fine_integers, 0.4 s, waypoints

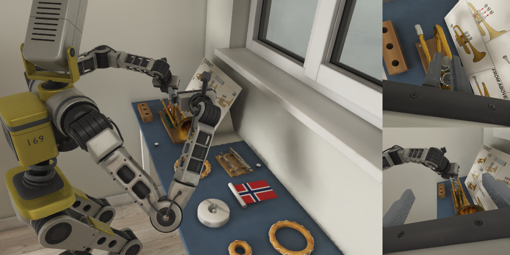R 397 -206 348, 42 91 -7, 91 -42 2, 110. L 572 137 170, 52 40 -75, 61 -79 0, 16. Base. Camera -200 -924 763, 56 65 -52, 77 -64 2
39735,-20614,34830,-15792,-10344,-14864,11000,57207,13670,16969,-25983,-8898,-9703,1560,0,0,0

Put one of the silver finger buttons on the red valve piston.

39754,-20606,34811,-15791,-10343,-14865,11000,57201,13658,16639,-25980,-8897,-9709,0,1,-4,-2
